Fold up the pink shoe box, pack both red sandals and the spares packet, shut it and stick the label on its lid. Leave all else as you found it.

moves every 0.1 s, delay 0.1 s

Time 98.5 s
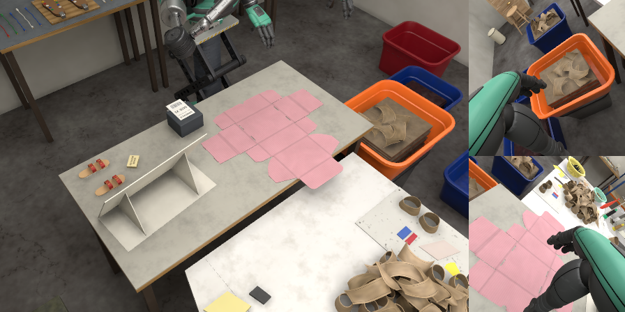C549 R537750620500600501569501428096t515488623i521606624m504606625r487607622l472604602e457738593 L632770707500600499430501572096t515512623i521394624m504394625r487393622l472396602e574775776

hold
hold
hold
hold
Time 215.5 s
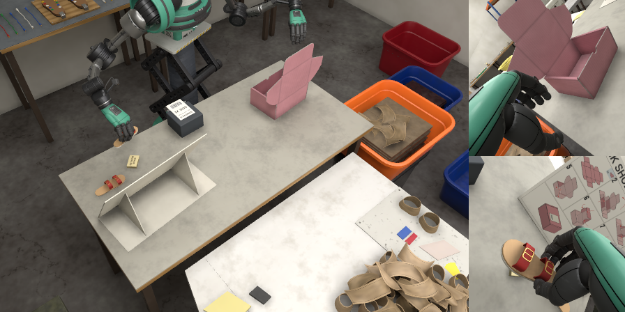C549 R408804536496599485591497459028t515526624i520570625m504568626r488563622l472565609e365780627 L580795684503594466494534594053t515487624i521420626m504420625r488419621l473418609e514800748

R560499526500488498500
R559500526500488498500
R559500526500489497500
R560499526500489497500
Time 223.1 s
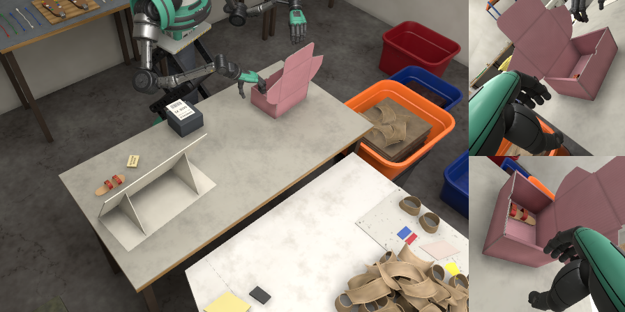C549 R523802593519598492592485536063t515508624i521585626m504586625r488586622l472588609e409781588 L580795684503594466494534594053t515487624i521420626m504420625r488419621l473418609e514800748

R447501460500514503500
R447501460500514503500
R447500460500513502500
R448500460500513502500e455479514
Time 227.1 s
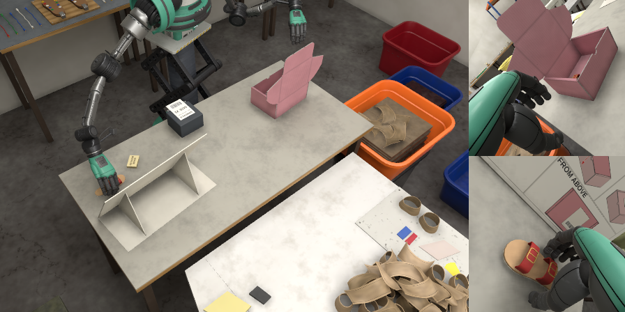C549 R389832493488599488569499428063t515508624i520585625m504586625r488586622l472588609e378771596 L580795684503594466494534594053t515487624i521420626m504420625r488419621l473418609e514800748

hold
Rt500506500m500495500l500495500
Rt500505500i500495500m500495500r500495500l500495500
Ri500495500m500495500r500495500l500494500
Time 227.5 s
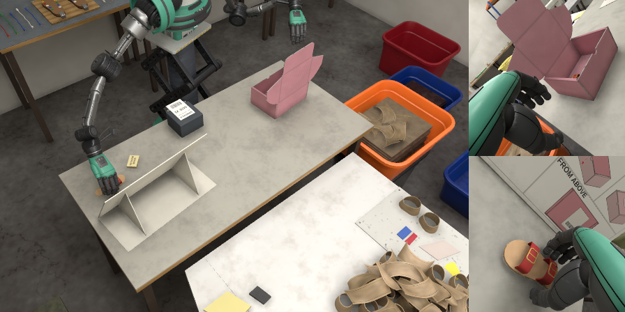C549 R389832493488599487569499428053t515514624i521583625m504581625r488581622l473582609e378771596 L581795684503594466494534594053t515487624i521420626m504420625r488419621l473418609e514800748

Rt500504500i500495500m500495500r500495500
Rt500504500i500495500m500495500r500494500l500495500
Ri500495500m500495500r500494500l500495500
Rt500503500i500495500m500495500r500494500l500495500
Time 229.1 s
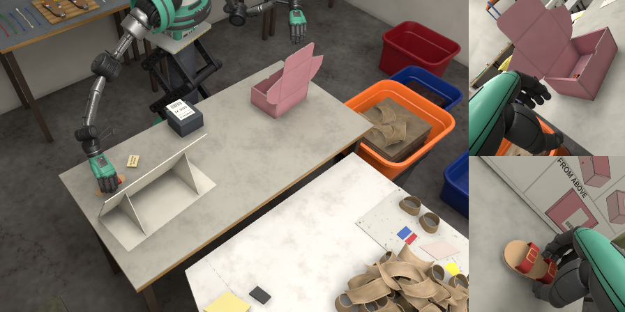C549 R389832493488599488569499428035t515523624i521574626m504572625r488568622l473569609e378771596 L580795684503594466494534594053t515487624i521420626m504420625r488419621l473418609e514800748

Rt501517496i500484497r500498500
hold
hold
Re508511501
Re516519501
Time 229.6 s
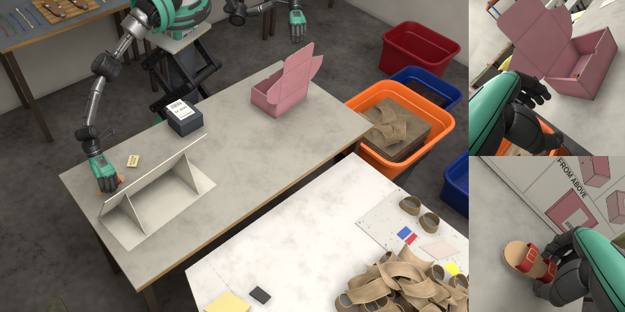C549 R389832493488598487569499428033t515523624i522573626m504570624r488566621l473569609e379772597 L580795684503594466494534594053t515487624i521420626m504420625r488419621l473418609e514800748

R499503501e521521500
Re522517499
Re524515498
R500504502e524514497
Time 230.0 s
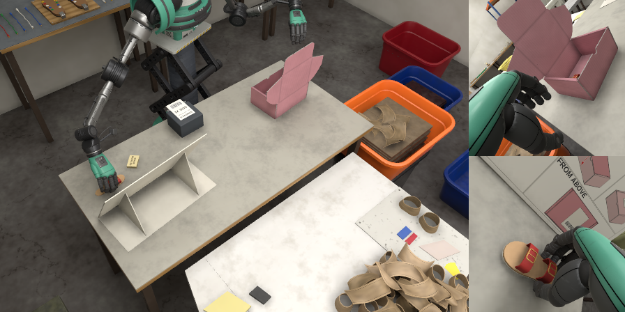C549 R389831493488598487569499428033t514523624i522572626m504570624r488566621l473569609e385778597 L581795684503594466494534594053t515487624i521420626m504420625r488419621l473418609e514800748

Re518509497
hold
hold
hold
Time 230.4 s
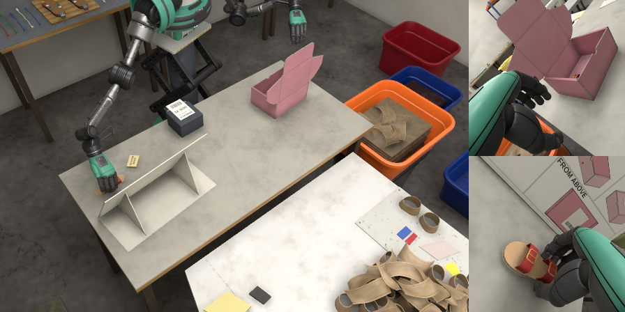C549 R389831493488598487569499428033t514523624i521572626m504570624r488566621l473569609e392782596 L581795684503594466494534594053t515487624i521420626m504420625r488419621l473418609e514800748

hold
R499488501
R500470501t503518496i499487497m501496500
R500451500t504518496i499486497m501495500r500498500l500498500
R503443503501499500500
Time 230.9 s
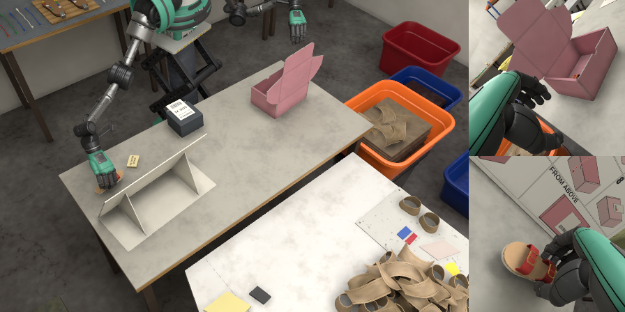C549 R389824493488598487569500428031t514524624i521572626m504569624r488566621l473569609e391782596 L580795684503594466494534594053t515487624i521420626m504420625r488419621l473418609e514800748

R512449509501497500500
R522462516500494501500t501519495i499487497m500493498r500498500l500497500
R534479526500491501500
R544490532500488500500
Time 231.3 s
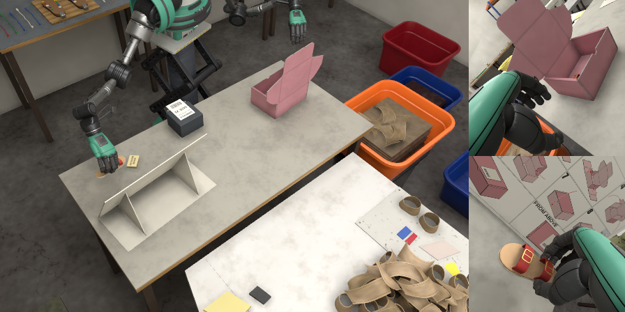C549 R395805498487598487574500432029t515525624i521569626m504569625r488564621l473566609e389781597 L580795684503594466494534594053t515487624i521420626m504420625r488419621l473418609e514800748

R550498537501486500500
R551499538501486501500
R552500538501486501500
R553500538501486500500
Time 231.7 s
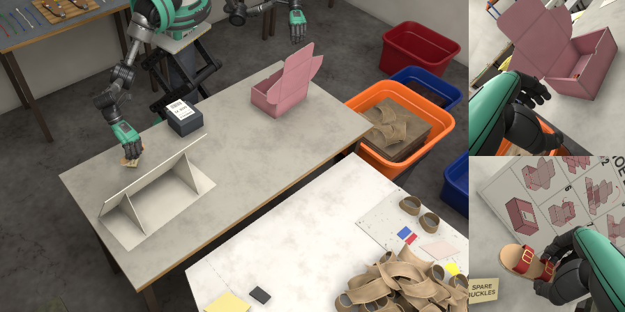C549 R415803513488598484585502447028t515525624i521569626m504569625r488563621l473564609e390788604 L580795684503594466494534594053t515487624i521420626m504420625r488419621l473418609e514800748

R552500538501486500500e510514514
R552500538501486500500
R553500538501485500500
R553500538501485500500
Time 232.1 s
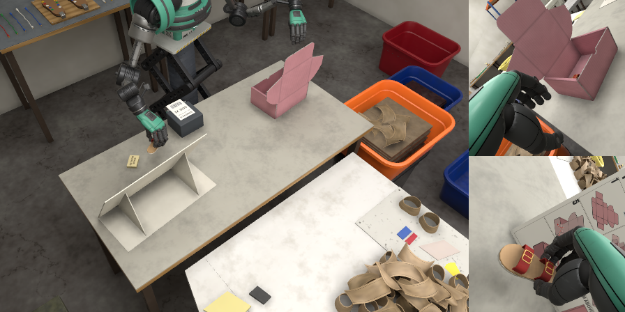C549 R440803530491598483595503468028t515525624i521569626m504569625r488563621l473564609e394795611 L580795684503594466494534594053t515487624i521420626m504420625r488419621l473418609e514800748

R552500538500486500500
R552499538500486500500
R553499538501486501500
R553499538501486501500e516504497
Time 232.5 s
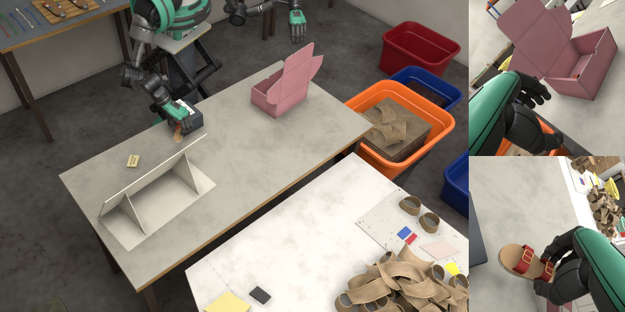C549 R461803546493598481599504487028t515525624i521569626m504569625r488563621l473564609e398796612 L580795684503594466494534594053t515487624i521420626m504420625r488419621l473418609e514800748

R552499537500486500500e519504497
R552499538500486500500e520504495
R552499538501486500500e522502493
R552499538501486500500e525501492
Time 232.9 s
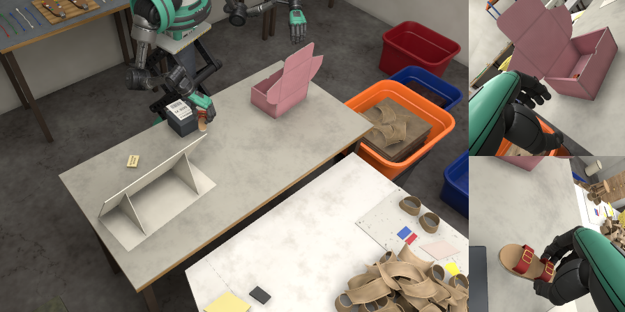C549 R480803560495598480600506505028t515525624i521569626m504569625r488563621l473564609e404798611 L580795684503594466494534594053t515487624i521420626m504420625r488419621l473418609e514800748

R552499537500486500500e528500492
R552500537500486500500e532500493
R552499538501486500500e536499494
R552499538501486500500e538498496
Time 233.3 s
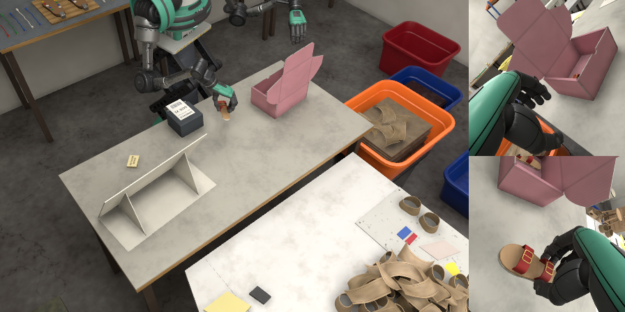C549 R502803575498598480597507525028t515526624i521569626m504569625r488563621l473564609e415798607 L580795684503594466494534594053t515487624i521420626m504420625r488419621l473418609e514800748

R552499538500486500500e540497499
R552499537500486500500e542495501
R552499538501486500500e543493503
R553499538501486500500e544491505
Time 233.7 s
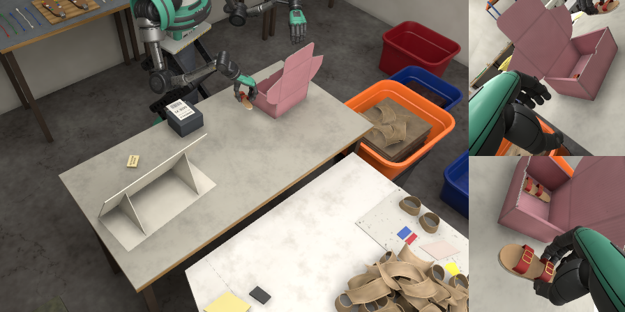C549 R523802591501598480590508543028t515526624i521569626m504569625r488563621l473564609e432796606 L580795684503594466494534594053t515487624i521420626m504420625r488419621l473418609e514800748

R553498538500486500500e543486503
R553498538500486500500e539478492
R552498538501486500500e537471488
R548499534501487499500e535469489
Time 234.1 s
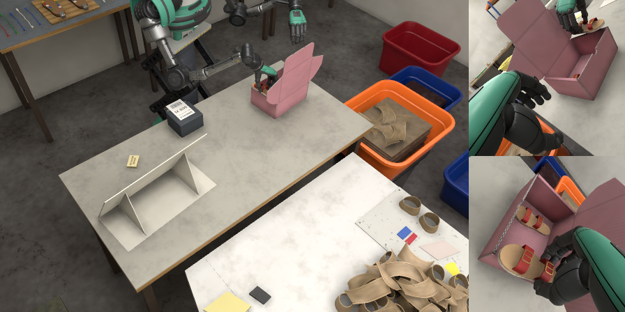C549 R545802607503598480579510561028t515526624i521569626m504569625r488563621l473564609e450790606 L581795684503594466494534594053t515487624i521420626m504420625r488419621l473418609e514800748

R531498522501492499500e523478494
R512500508e508491497
hold
R499499499500500499500
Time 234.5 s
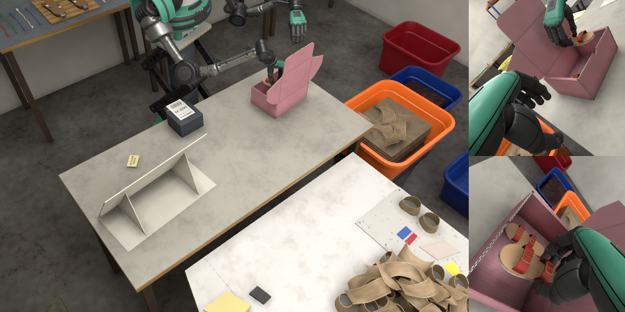C549 R556802614505598482573509568028t515526624i521569626m504569625r488563621l473564609e460781603 L581795684503594466494534594053t515487624i521420626m504420625r488419621l473418609e514800748

R500502499500500499500
R501518499e493501494
R501535499e490504495
R499542499m500492497
